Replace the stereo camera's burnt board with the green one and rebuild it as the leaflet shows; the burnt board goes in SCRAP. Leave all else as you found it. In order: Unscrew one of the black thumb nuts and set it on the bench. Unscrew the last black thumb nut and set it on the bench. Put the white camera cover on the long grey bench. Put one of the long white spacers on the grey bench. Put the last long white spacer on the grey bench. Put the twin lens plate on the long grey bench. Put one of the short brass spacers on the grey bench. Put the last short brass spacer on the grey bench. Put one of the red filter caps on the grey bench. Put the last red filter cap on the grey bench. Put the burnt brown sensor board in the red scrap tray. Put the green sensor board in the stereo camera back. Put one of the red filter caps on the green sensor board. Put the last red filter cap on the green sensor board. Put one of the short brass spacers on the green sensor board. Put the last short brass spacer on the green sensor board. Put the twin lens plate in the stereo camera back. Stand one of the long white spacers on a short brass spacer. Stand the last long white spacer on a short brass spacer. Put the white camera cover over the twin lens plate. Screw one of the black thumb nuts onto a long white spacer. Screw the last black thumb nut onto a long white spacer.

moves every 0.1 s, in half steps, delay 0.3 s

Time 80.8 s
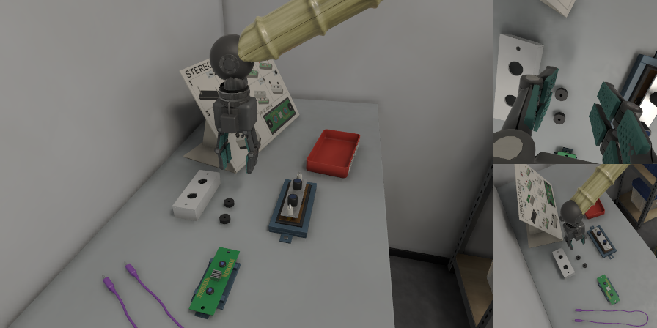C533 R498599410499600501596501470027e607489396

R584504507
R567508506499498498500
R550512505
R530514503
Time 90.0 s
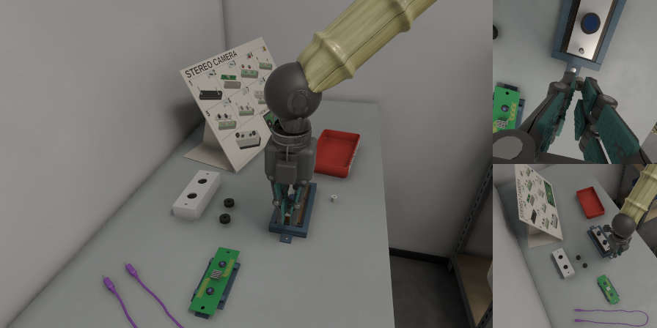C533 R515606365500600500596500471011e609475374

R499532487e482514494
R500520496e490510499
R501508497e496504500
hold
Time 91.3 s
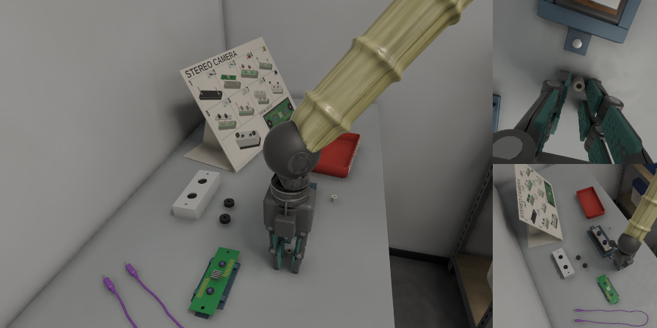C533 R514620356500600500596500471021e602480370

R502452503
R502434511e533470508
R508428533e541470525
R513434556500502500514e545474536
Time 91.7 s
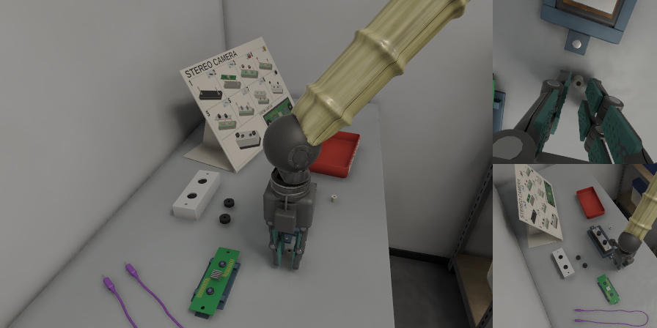C533 R515614357500600500596500471021e605477370

R515450575e541482545
R517464586e538490552
R520470591
R521474588
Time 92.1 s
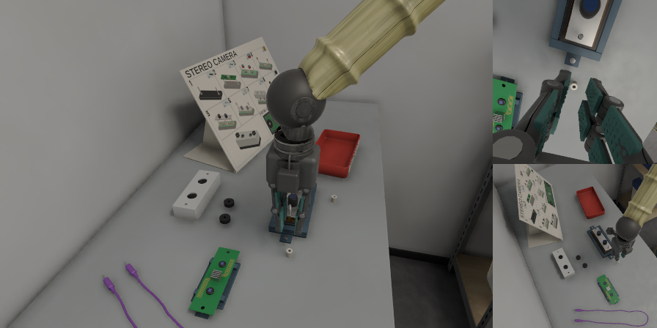C533 R517600368500600500595500470035e614471377

R517486581
R514502569e516510542
R510522548
R507534526
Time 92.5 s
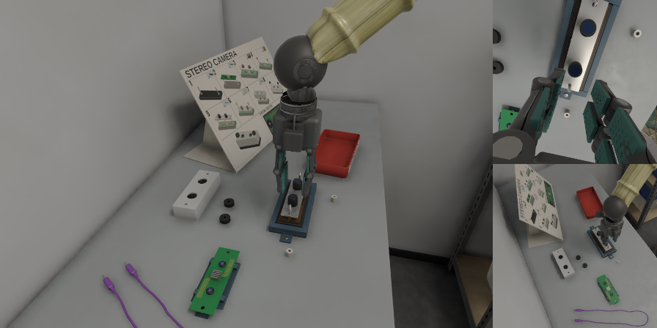C533 R521595387499600500596500470035e622470387

R501530509
R497518499
hold
R502502499
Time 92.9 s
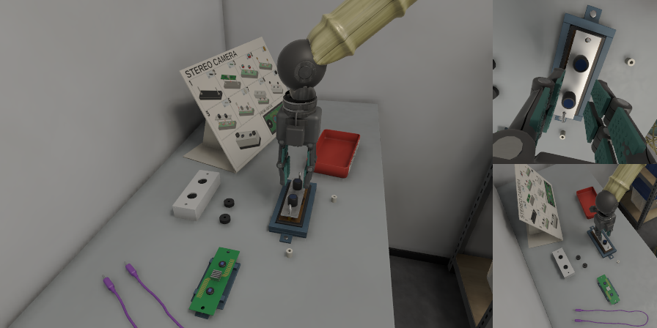C533 R522601395500600500595500470035e621473392

hold
hold
R500508500
R500518500
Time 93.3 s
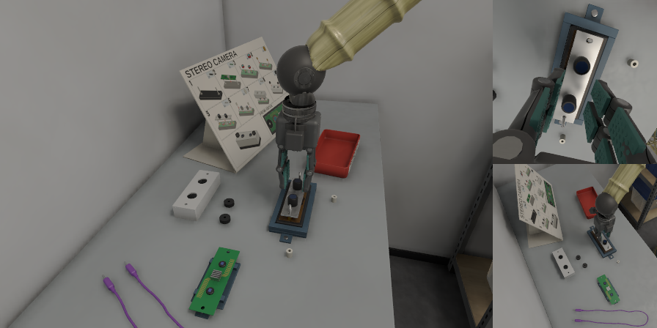C533 R522602395500600500595500470035e621473392

R500526500
R500530500
R502524499
R501514497500498500500
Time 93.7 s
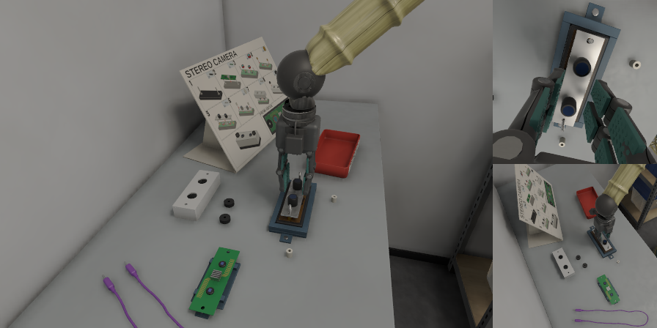C533 R522605395500600500595500470035e619475392

hold
R500500500500500500500
R500500500500500500479
hold
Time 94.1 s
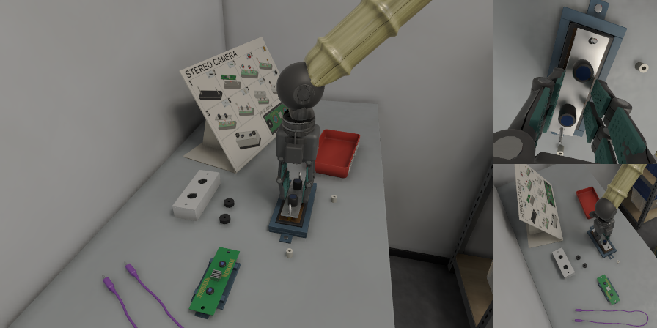C533 R522609394500600500596500471035e617476392

hold
hold
hold
hold
R500486500500500500493
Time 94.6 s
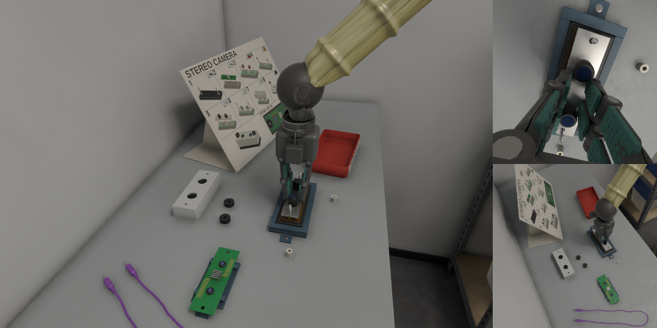C533 R522609395500600500596500471019e617476392

R500470500500500500504e514490503
R502450499e523482503
R502440496e527476495
R508444479e526472484
R516460460e522472478
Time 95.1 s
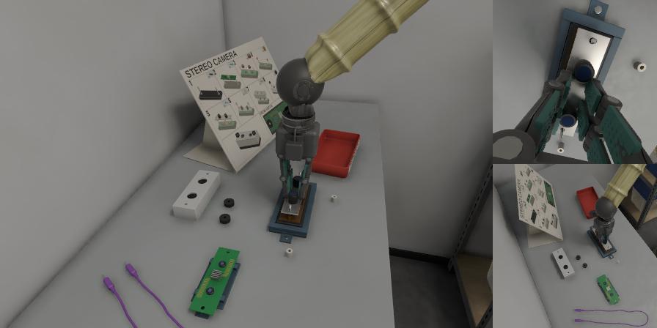C533 R522605395500600500596500471019e620474393

R525498441e507476470
R532530425e494484464
R534550416e487490459
R535552415e483494457
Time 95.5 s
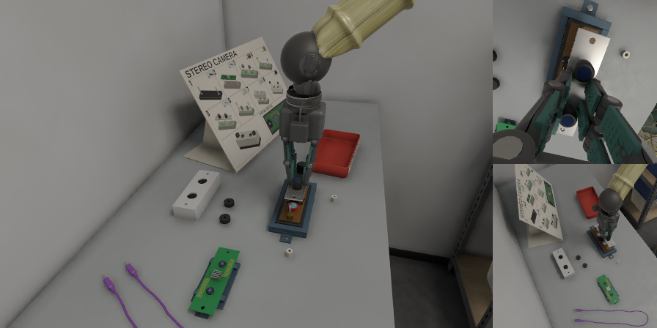C533 R525595389500600500596500471019e625468388

R532552425e479498461
R526554440e476504468
R517554459e473512479
R510546478e475516489
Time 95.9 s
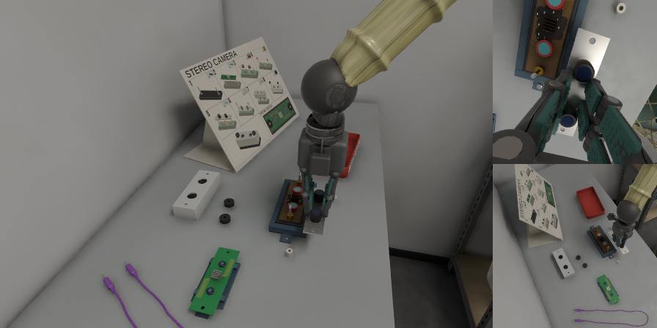C533 R533606371500600500596500471019e621466378

R505532490
R501520497
R500508500
hold
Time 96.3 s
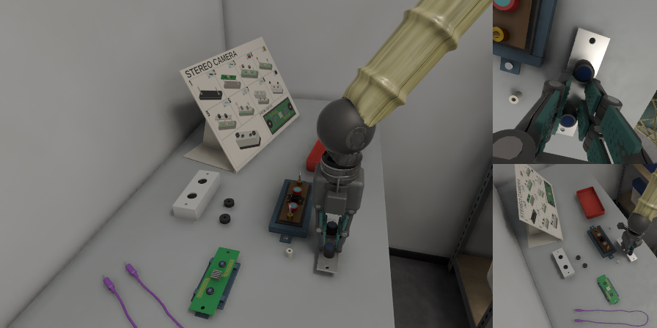C533 R536617363500600500596500471019e615469375

hold
R500500500500500500510
R500500500500500500509
hold
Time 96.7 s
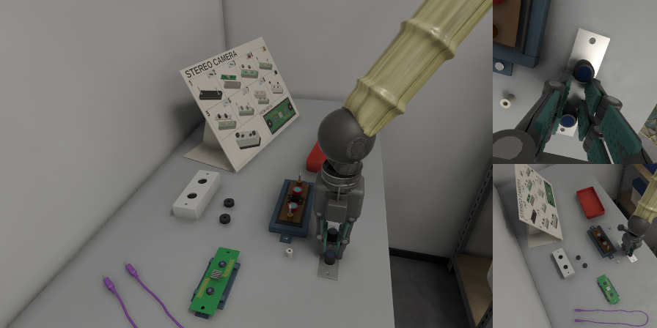C533 R536618363500600500596500471019e615470375

hold
R500494500
R500482500
R500460500
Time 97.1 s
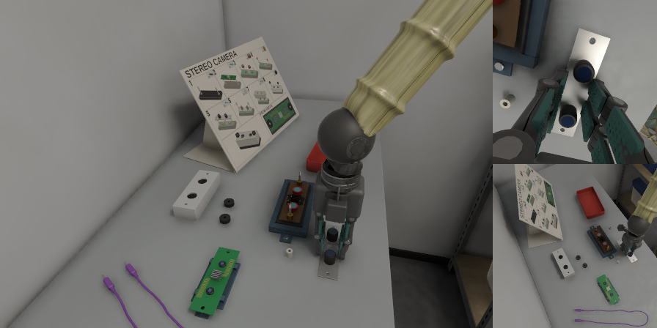C533 R536619363500600500596500471028e615470375

R500434504e538472505
R496426524e545474520
R491434555e540486534
R487458583e530500550
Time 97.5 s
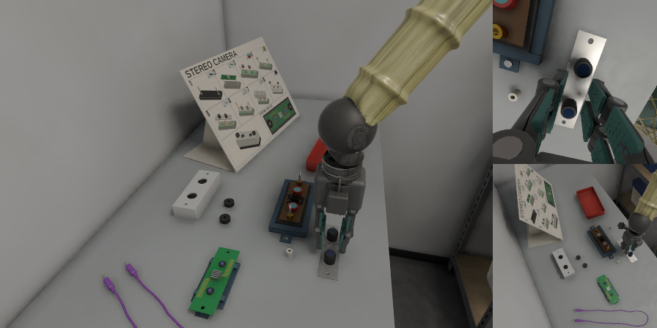C533 R536610363500600500596500471028e620466375

R483478604e517514560
R482492614e511524564
R483496618e508528563
R484498608e505528555
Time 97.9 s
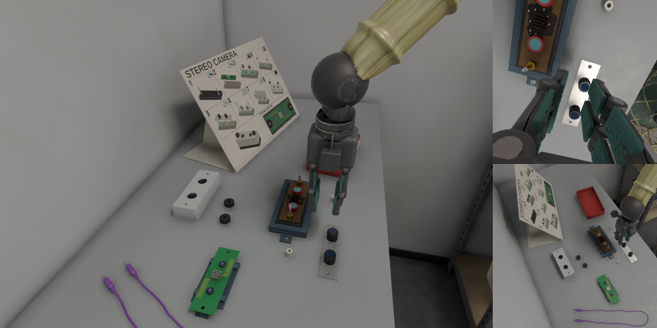C533 R533600380500600500596500471028e627465385

R485498595e502526546
R487506576e498526536
R490514557e493522527
R494520536e492518517
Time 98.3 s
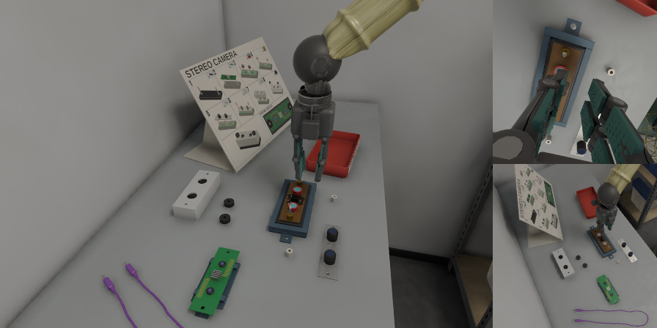C533 R529599404500600499596500471028e628472398

R496518516e492512507
R499512503e494506501
Re497500499
hold
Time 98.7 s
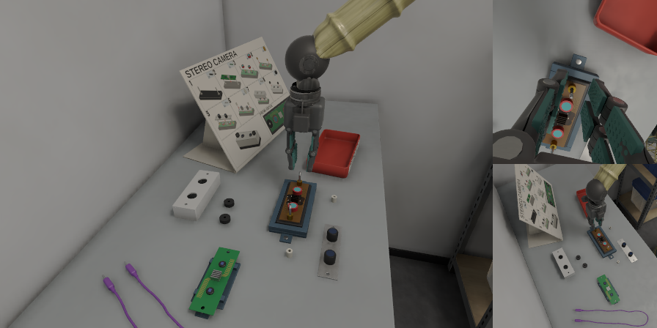C533 R528603413500600499596500471028e627476403

hold
R500512500
R500526500
R500538500
R500540500
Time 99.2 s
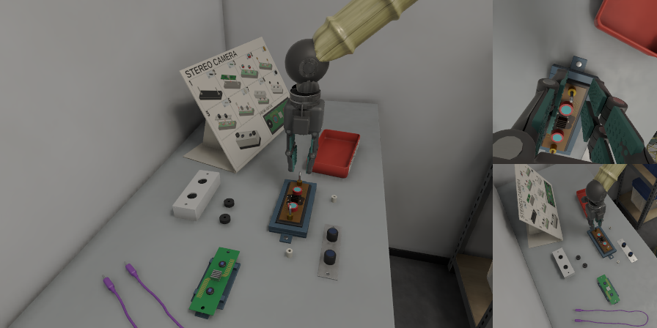C533 R528603413500600500596500471028e626476403

R499530498
R499518498
R502508499e499506505
hold
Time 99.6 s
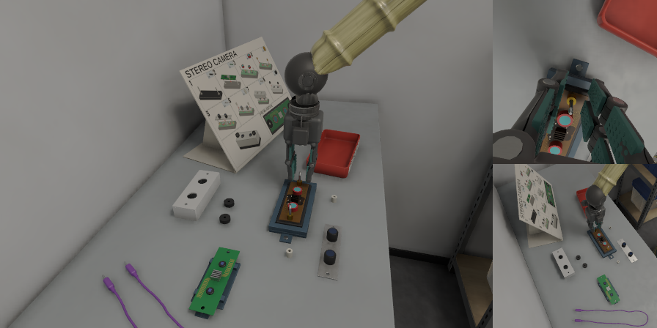C533 R528611413500600500596500471028e622480403

hold
R500498500500500500480
hold
hold
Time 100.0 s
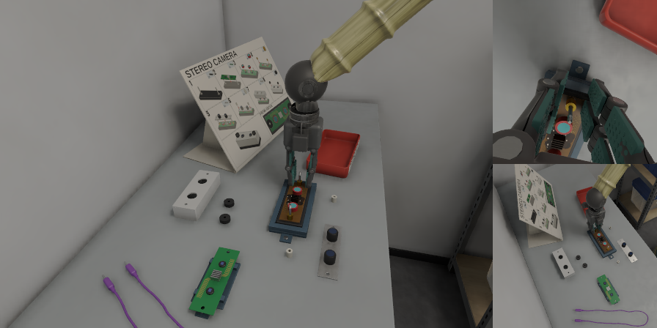C533 R528613413500600500596500471028e622480404

hold
R499500498
R499500498500500500496
hold
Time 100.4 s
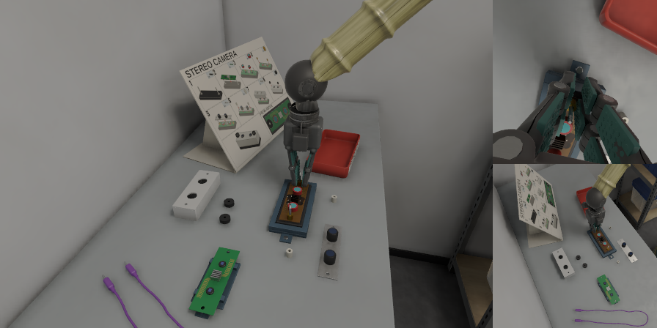C533 R528613413500600500596500471011e622480404

hold
R500486500
R500472500
R500454500
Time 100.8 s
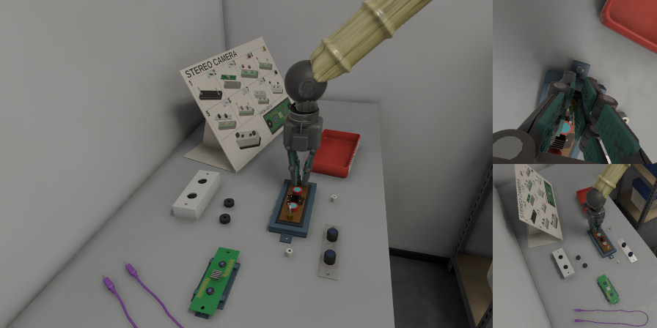C533 R528613413500600500596500471011e622480404

R500442500e523478495
R498436504e524478497
R493444511e518486499
R479472527e498508508
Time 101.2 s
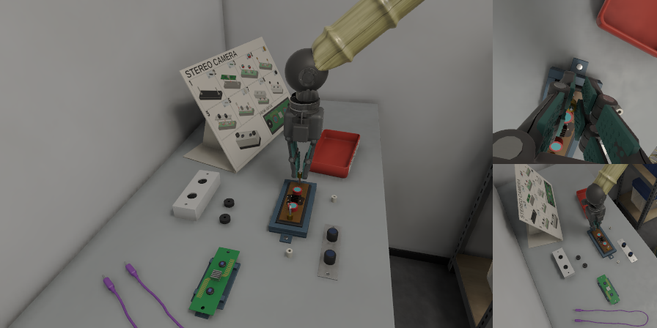C533 R528604413500600500596500471011e626476403

R466504544e478530518
R460538557e463550527
R459560560e457562529
R465570550e456560524
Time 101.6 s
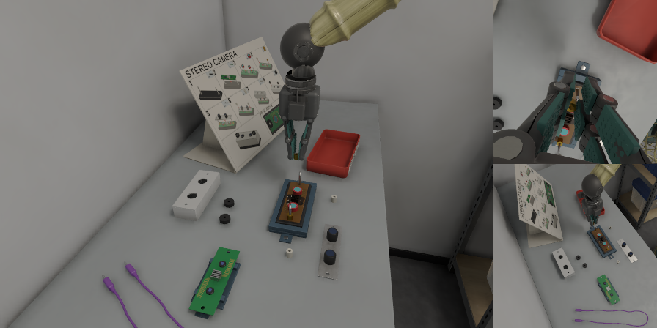C533 R523597419500600500596500471011e626478405

R474570534e462552518
R485560518e472538512
R494550506e481528507
R498534501e490516503
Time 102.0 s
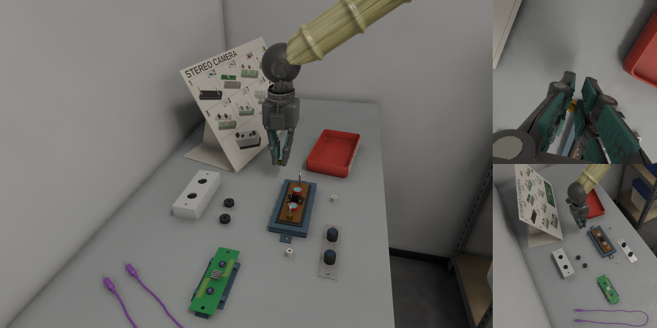C533 R516611430501600499596499471011e617491410

R500518500e494508501
Re498504501
R501502497
hold
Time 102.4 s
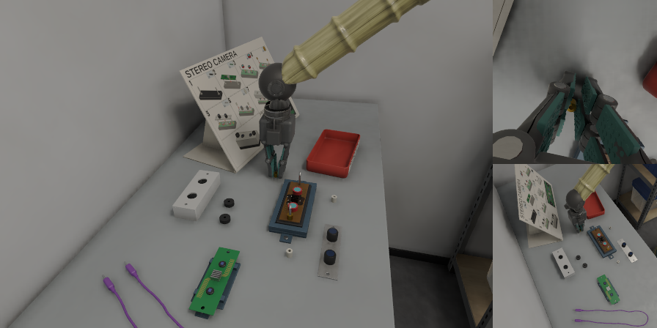C533 R515620431500600500596500471011e614495411

hold
R500502500502500499510
hold
hold
hold
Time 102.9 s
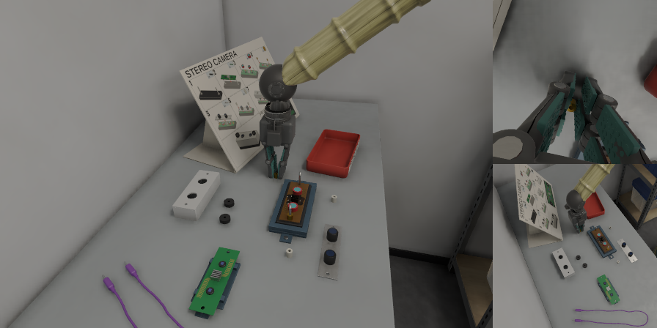C533 R515620431500600500596500471011e614495411

R500498500
R499488498
R500470496
R501446486
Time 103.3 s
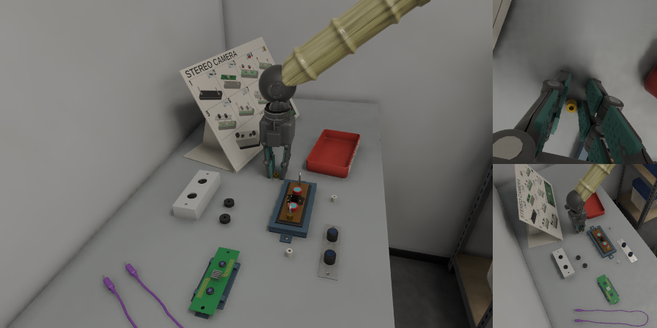C533 R515620431500600500596500471021e614495411

R501428471e524460485
R502432438
R503448409500502500506
R502462387
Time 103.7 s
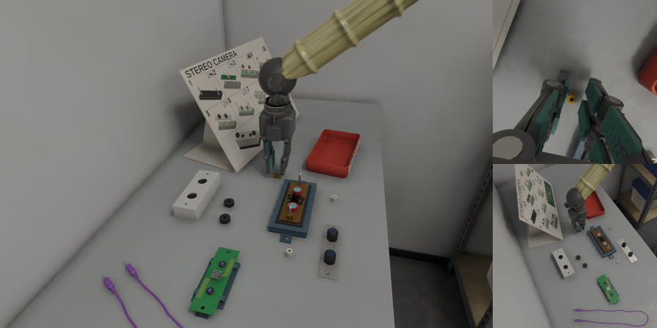C533 R515611429500600500596500471021e617489409

R501466375e501456441
R503470374
R503474381
R502484391
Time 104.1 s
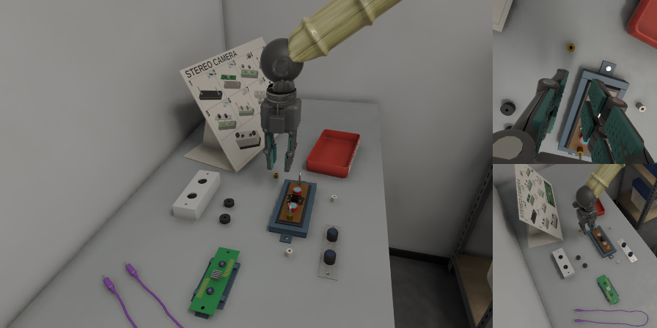C533 R516601408500600501596500470027e618478396

R502498410e493486462
R501520441e489500481
R500536469e483510492
R501534486e485512498
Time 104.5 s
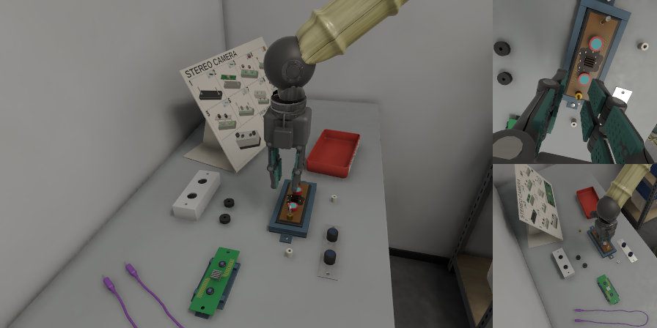C533 R517596383500600501595500470027e617472383

R499522494e491508501
Re497504502
hold
R500500500
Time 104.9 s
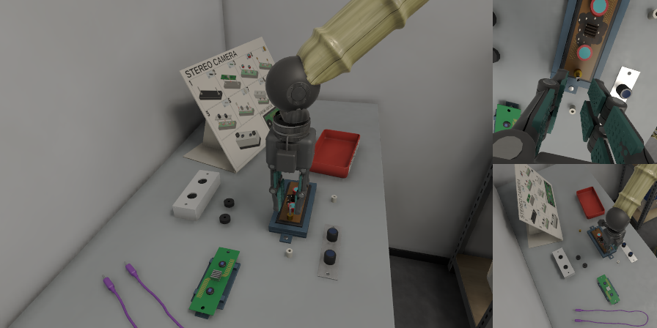C533 R517603376500600501596500470027e614473381

hold
R500502500
R500512500
R502522499
R502534499
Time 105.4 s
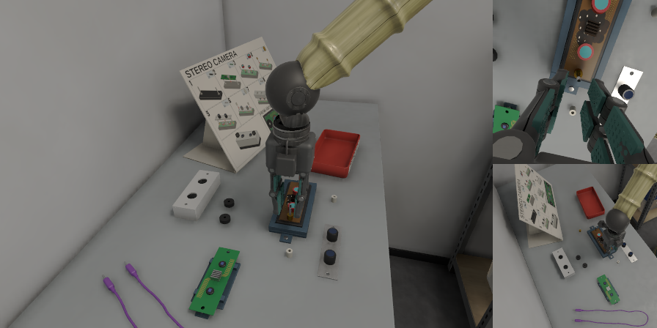C533 R517604376500600500595500470027e614474382

R500540500
R500532500
R500520500
hold
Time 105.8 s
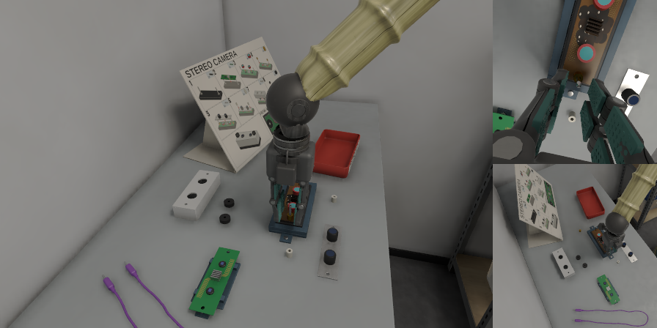C533 R517610376500600500595500470027e611476381

hold
R502498499500498500481
hold
R500500500
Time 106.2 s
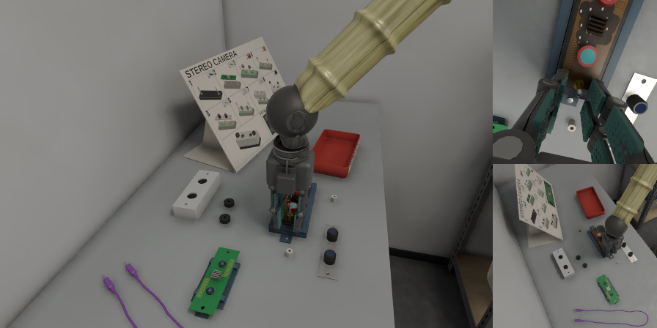C533 R517613376500600500595500470027e609478381

hold
hold
R499500498500500500496
hold
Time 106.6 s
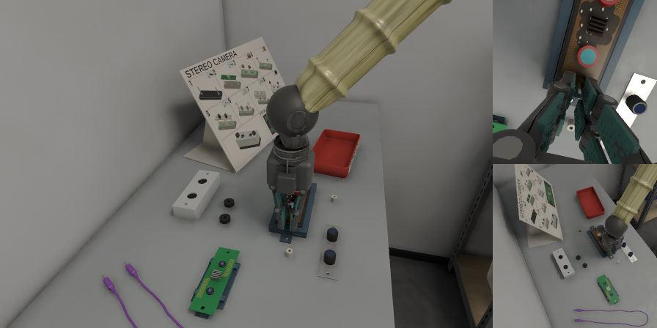C533 R517613376500600500596500471011e609478382

hold
hold
R502488499
R502474499
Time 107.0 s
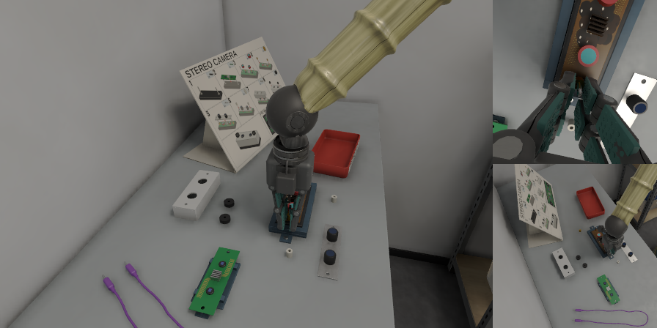C533 R517613376500600500596500471011e609478381

R500456500
R500444500e525480506
R494440501
R486446504
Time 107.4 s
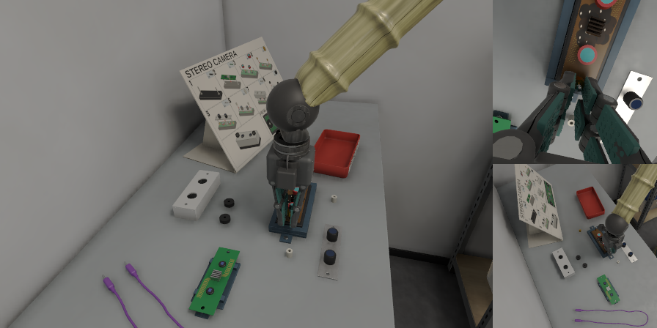C533 R517608376500600500596500471011e612475381

R466476506
R450510510
R436542513
R432560515e440564509
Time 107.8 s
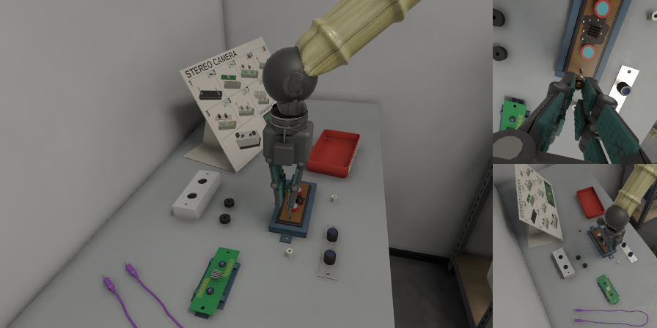C533 R513597377500600500596500471011e614473381

R443566514e445564510
R457564510
R473554505
R488544503
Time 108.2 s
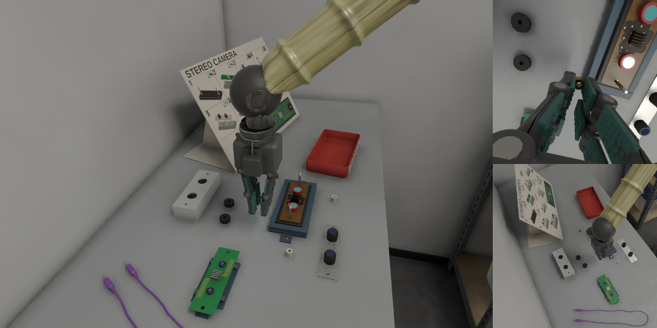C533 R500609380501600500596499471011e601486382

R497530502
R500518500
R499508498
hold
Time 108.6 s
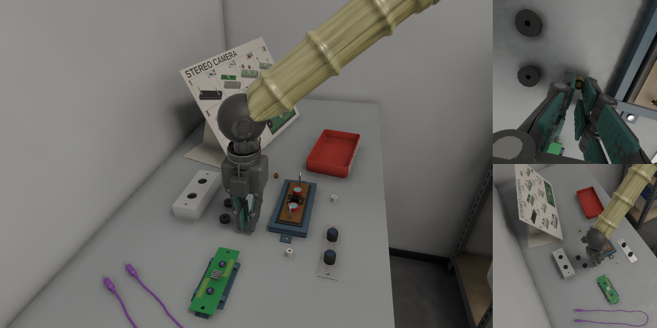C533 R496619381500600500596500471011e596493382

hold
R500500500
hold
hold
hold
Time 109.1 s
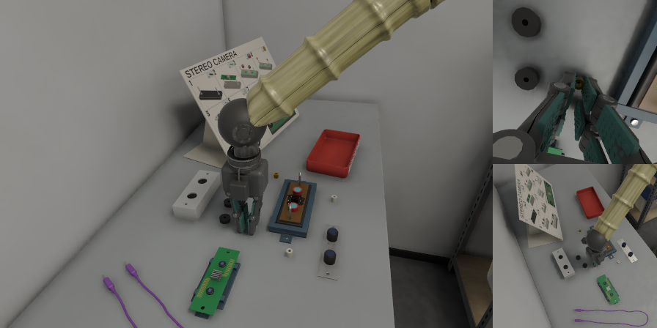C533 R496620381500600500596500471011e596494382

R500500500500500500510
hold
hold
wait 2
R502492499
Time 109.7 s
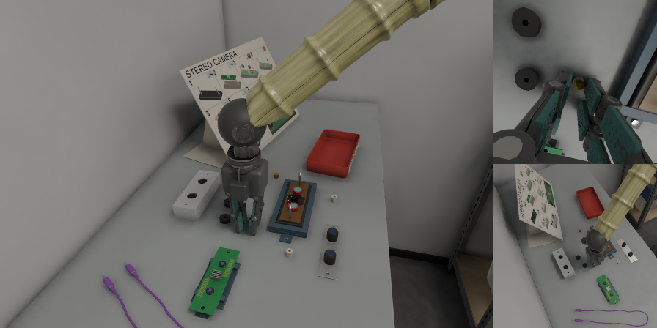C533 R496620381500600500596500471021e596494382

R502480499
R505456501
R511436507
R532432522
R554444540500500500513e558452530
